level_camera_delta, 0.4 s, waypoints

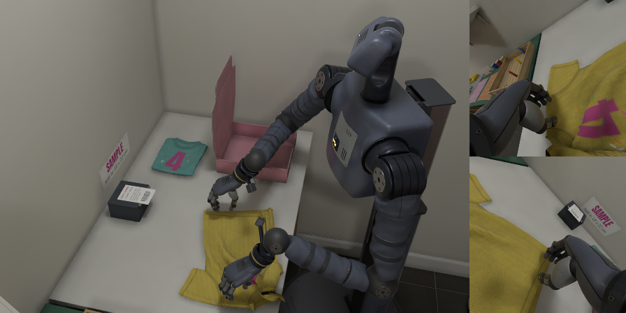R -36 1212 1202, 1 100 0, -100 1 -3, 32, tips 15 23 125, 21 70 125, 4 70 125, -13 71 122, -28 73 109. L 8 1212 876, 0 100 0, 98 0 22, 32, tips 15 -23 124, 21 -70 125, 4 -70 125, -13 -71 122, -27 -73 109. Base. Camera 1264, 0 63 77, 100 0 0

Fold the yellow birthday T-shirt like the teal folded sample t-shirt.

R500536497500500500501t500500500m500501500l500500500 L500535501500500500501t500500500i500499500m500500499l500501500 B500500500
